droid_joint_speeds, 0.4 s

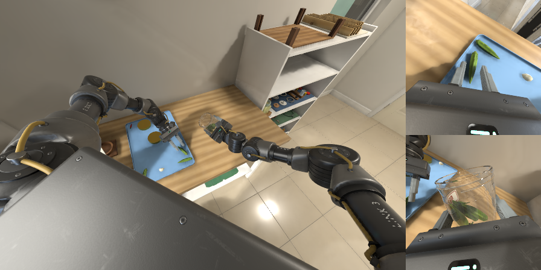R joints 68 -1 -116 73 16 -21 -135, 583 208 150, 50 80 -32, 78 -26 57, 82. L joints 72 51 -124 74 -28 49 -163, 436 337 35, -21 -73 -65, -96 28 0, 34. Torso joints 881. Base. Head 26 53. Camera 117 32 718, 54 26 -80, 43 -90 0

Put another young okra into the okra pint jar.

[0.00, 0.00, 0.00, 0.00, 0.00, 0.00, 0.00, 0.36, -0.07, -0.05, 0.01, -0.08, 0.04, 0.02, 0.00, 0.91, 0.000, 0.000, 0.000, 0.000, 0.00, 0.00]
